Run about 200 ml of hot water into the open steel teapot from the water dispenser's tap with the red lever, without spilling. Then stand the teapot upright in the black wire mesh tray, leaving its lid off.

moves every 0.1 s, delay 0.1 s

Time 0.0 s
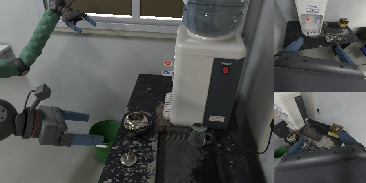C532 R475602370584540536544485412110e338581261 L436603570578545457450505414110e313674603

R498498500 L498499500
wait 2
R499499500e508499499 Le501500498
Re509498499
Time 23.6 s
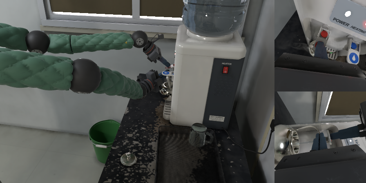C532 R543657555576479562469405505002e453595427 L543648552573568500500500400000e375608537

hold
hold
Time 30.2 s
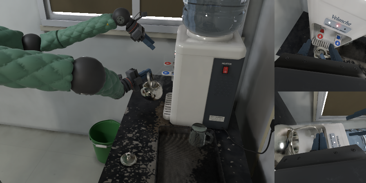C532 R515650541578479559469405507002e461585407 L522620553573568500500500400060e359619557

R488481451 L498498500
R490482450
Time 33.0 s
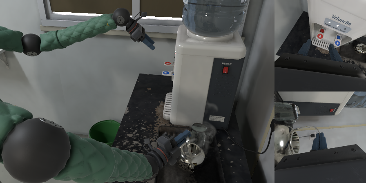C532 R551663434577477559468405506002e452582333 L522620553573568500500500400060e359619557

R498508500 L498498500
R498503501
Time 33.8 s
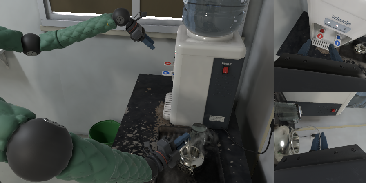C532 R551666434577477559468405506016e452584335 L521620553573568500500500400060e359619557

hold
hold
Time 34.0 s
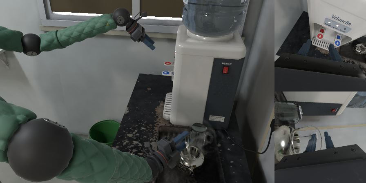C532 R552666434577477559468405506028e452584336 L522620553573568500500500400060e359619557

hold
hold
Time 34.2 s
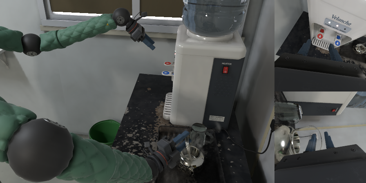C532 R551666434577477559468405506028e452584335 L521620553573568500500500400060e359619557

R497498499
R493499496
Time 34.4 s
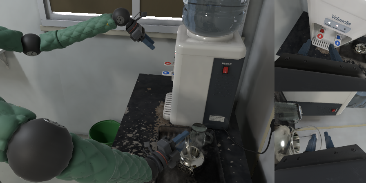C532 R551666434577477559468405506028e452584335 L521620553573568500500500400060e359619557

R487500491500500501503
R480500486500500502500
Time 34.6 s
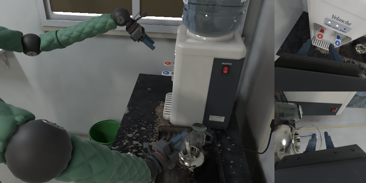C532 R550667433577478559468405506028e452584334 L522620553573568500500500400060e359619557

R475498482501500504509
R476491484502500510500
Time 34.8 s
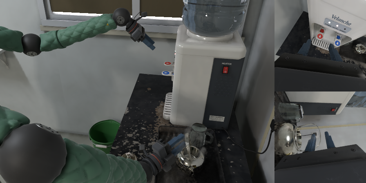C532 R545667430578479559470405506037e450583330 L522620553573568500500500400060e359619557

R481484486503500515507e491483477
R485479489504500517500e491479478
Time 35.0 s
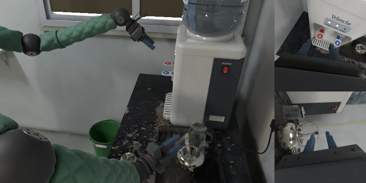C532 R540664425580487558482402503044e446578320 L521620553573568500500501400060e359619557

R486480490503499517507e489481477
R486480490503499518500
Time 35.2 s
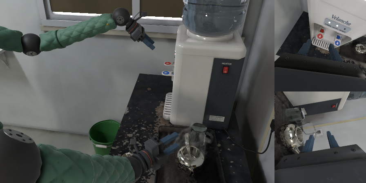C532 R538661424581494558492400501051e445575317 L521620553573568500500500400060e359619557

R486480490503500518507
R486481492503500516500
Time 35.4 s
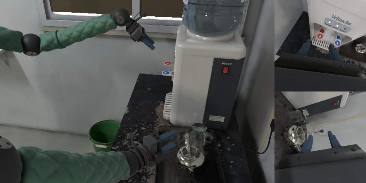C532 R534656421581506558509400499058e438569306 L522620553573568500500500400060e359619557

R487483493503500514500 L498498501
R490486494503500511500
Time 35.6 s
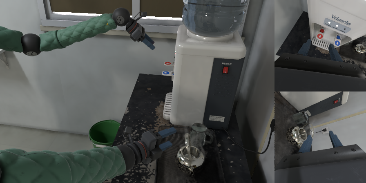C532 R532653419580514558520402496058e435567301 L521620553573568500500500400060e359619557

R493490496502499508500
R496494499
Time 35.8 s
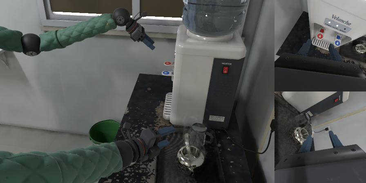C532 R530651418579517559525403495058e433566299 L521620553573568500500500400060e359619557

R498496500500500501503
hold
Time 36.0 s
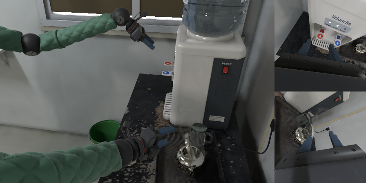C532 R530651418578519559527404495058e432565298 L521620553573568500500500400060e359619557

hold
R498498500
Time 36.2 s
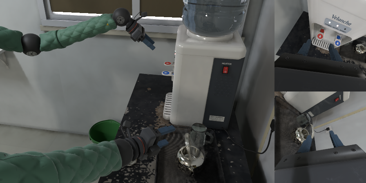C532 R530650418578519559527404495061e432565298 L522620553573568500500500400060e359619557

hold
L498498500
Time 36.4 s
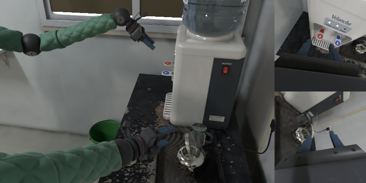C532 R530651418578519559527404495061e432565298 L521620553573568500500500400060e359619557

hold
hold
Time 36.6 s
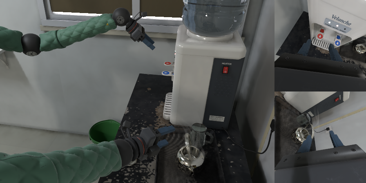C532 R530650418578519559527404495061e432565298 L521620553573568500500500400060e359619557

hold
hold
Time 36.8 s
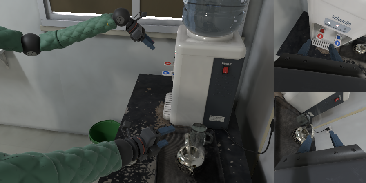C532 R530651418578519559527404495061e432565298 L522620553573568500500500400060e359619557

R498497501
hold
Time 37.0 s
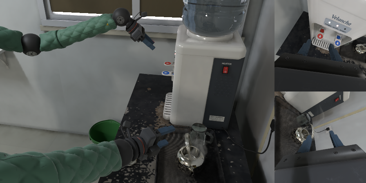C532 R530651418578519559527404495061e432565298 L522620553573568500500500400060e359619557

hold
hold
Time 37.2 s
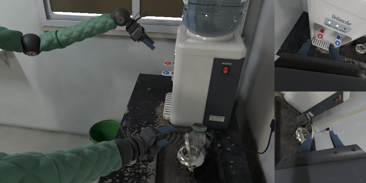C532 R530650418578519559527404495061e432565298 L521620553573568500500500400060e359619557

hold
hold
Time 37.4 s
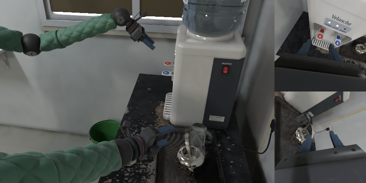C532 R530650418578519559527404495061e432565298 L521620553573568500500500400060e359619557

hold
hold
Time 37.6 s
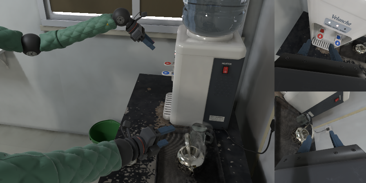C532 R530650418578519559527404495061e432565298 L522620553573568500500500400060e359619557

hold
hold
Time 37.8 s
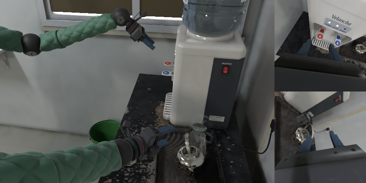C532 R530650418578519559527404495061e432565298 L522620553573568500500500400060e359619557

hold
hold
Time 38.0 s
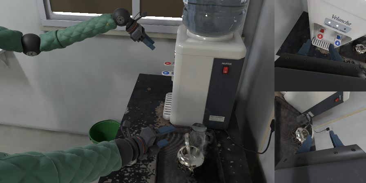C532 R530650418578519559527404495061e432565298 L522620553573568500500500400060e359619557

hold
hold
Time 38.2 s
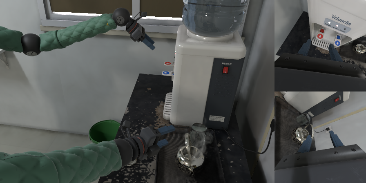C532 R530650418578519559527404495061e432565298 L522620553573568500500500400060e359619557

hold
hold
